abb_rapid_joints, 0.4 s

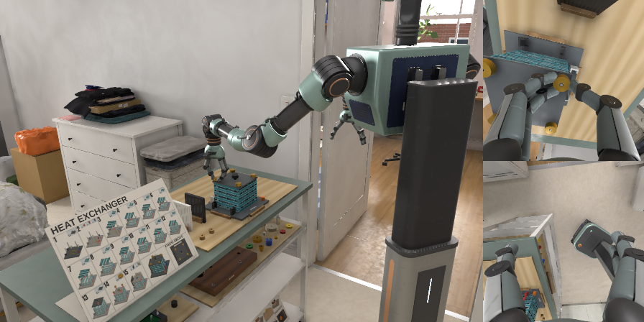R joints 36 -9 77 -9 -113 148, 583 -168 227, -1 0 -100, -83 -56 1, 126, tips 0 -80 143, 12 78 144, -12 79 144. L joints 29 32 63 28 -96 -148, 534 497 153, -1 -1 -100, 70 72 -1, 14, tips 0 16 144, 12 -17 145, -12 -13 145. Torso joints 917. Base. Camera -940 847 759, 90 -28 -33, -31 -95 -3
T_ROB_R: MoveAbsJ [35.8,-9.5,76.9,-8.6,-113.1,148.2], vmax, fine, tool0;
T_ROB_R: g_MoveTo 126.1;
T_ROB_R: Set_thumb [0.0,-79.9,142.7];
T_ROB_R: Set_index [11.5,78.5,143.9];
T_ROB_R: Set_middle [-11.5,78.8,143.9];
T_ROB_L: MoveAbsJ [29.1,32.1,63.4,28.0,-96.3,-148.0], vmax, fine, tool0;
T_ROB_L: g_MoveTo 13.9;
T_ROB_L: Set_thumb [0.0,15.6,144.3];
T_ROB_L: Set_index [11.5,-17.3,145.4];
T_ROB_L: Set_middle [-11.5,-13.3,144.8];
Set_torso [916.9];
Set_base [0.0,0.0,0.0];

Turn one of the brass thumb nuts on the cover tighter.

T_ROB_R: MoveAbsJ [35.8,-9.6,76.8,-8.7,-113.1,148.3], vmax, fine, tool0;
T_ROB_R: Set_thumb [0.0,-79.0,143.0];
T_ROB_R: Set_index [11.5,78.8,143.7];
T_ROB_R: Set_middle [-11.5,79.1,143.7];
T_ROB_L: MoveAbsJ [28.8,32.1,63.4,28.1,-95.9,-148.5], vmax, fine, tool0;
T_ROB_L: g_MoveTo 17.5;
T_ROB_L: Set_thumb [0.0,18.3,144.5];
T_ROB_L: Set_index [11.5,-19.5,145.3];
T_ROB_L: Set_middle [-11.5,-15.4,145.0];
